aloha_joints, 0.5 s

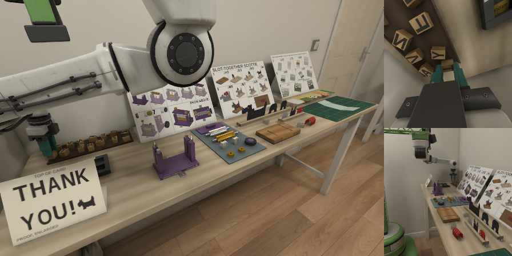R joints -75 80 95 71 -76 -80 111, 793 358 43, 4 11 -99, -94 33 0, 29. Torso joints 410. Base. Camera 9 172 414, 76 -46 -46, -54 -84 -4
[-1.313, 1.396, 1.659, 1.244, -1.321, -1.388, 1.944, 0.31, 0.410, 0.000, 0.000, 0.000]

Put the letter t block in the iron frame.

[-1.326, 1.437, 1.633, 1.304, -1.343, -1.461, 1.726, 0.22, 0.410, 0.000, 0.000, 0.000]
